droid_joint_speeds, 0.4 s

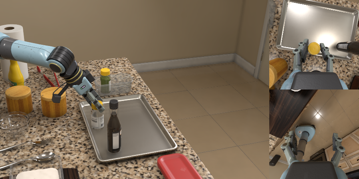R joints 27 0 81 0 -108 0, 515 -241 186, 0 0 -100, 0 -100 0, 104. L joints 14 16 76 -10 -69 54, 518 460 96, 32 42 -85, 80 -61 0, 37. Torso joints 746. Camera 1147 -500 774, -40 79 -47, 88 47 2

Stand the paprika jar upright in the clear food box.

[0.00, 0.00, 0.00, -0.01, 0.00, 0.00, 0.00, -0.04, 0.32, 0.41, 0.34, -0.36, -0.07, 0.74, 0.000]
